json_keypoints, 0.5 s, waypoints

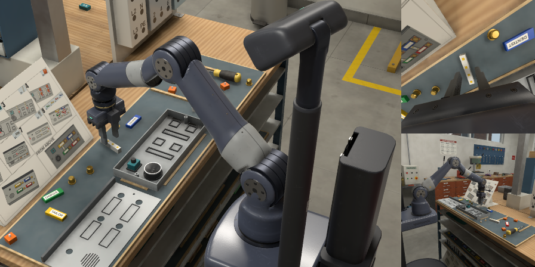R 623 -111 53, -1 0 -100, -27 -96 0, 34. Base. Camera -318 1062 1293, 36 -68 -64, -89 -46 -2
{"arm": {"points": [623.9, -111.1, 173.0, 630.1, -84.7, 53.1, 615.8, -136.6, 53.0]}, "base": [0.0, 0.0, 0.000]}

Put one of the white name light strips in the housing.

{"arm": {"points": [623.2, -109.7, 153.4, 628.8, -85.7, 33.5, 616.0, -132.8, 33.4]}, "base": [0.0, -0.1, 0.000]}
